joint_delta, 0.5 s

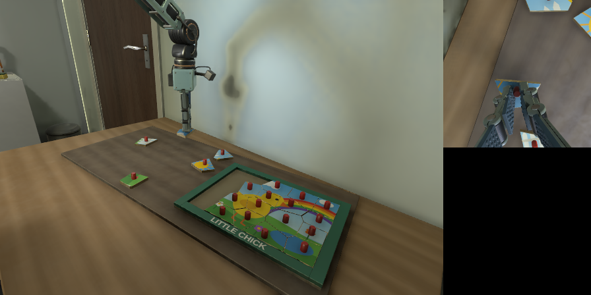R joints -30 65 -22 64 25 55 51, 639 199 802, 1 0 -100, -72 -70 -1, 10. Torso joints 357. Base. Camera 168 -403 1061, 67 62 -41, 69 -72 4

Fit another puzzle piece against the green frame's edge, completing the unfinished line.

R637436561609440442084490 T501 B500500500
